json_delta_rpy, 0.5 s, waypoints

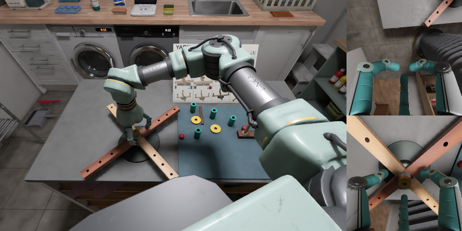R 494 -43 90, 0 0 -100, -80 -60 0, 79, tips 0 -47 147, 41 24 147, -41 24 147. L 382 320 294, 0 0 -100, 3 -100 0, 22, tips 0 19 133, 17 -10 133, -16 -10 133. Base. Head -24 50. Camera 97 -29 628, 59 -26 -77, -40 -92 0

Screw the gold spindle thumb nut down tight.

{"right": {"position": {"x": -15.1, "y": -19.3, "z": -0.3}, "rotation": {"roll": -0.1, "pitch": 0.1, "yaw": 23.2}, "thumb": {"thumb_x": 0.0, "thumb_y": 0.2, "thumb_z": -0.4}, "index": {"index_x": 0.0, "index_y": -0.1, "index_z": 0.0}, "middle": {"middle_x": 0.1, "middle_y": 0.1, "middle_z": 0.0}}, "left": {"position": {"x": 0.0, "y": -0.2, "z": 0.1}, "thumb": {"thumb_x": 0.0, "thumb_y": 0.5, "thumb_z": 0.4}, "index": {"index_x": -0.1, "index_y": 0.2, "index_z": 0.0}, "middle": {"middle_x": 0.1, "middle_y": -0.6, "middle_z": 0.3}}, "base": {"forward": -0.1, "left": 0.0, "turn_left": 0.0}}
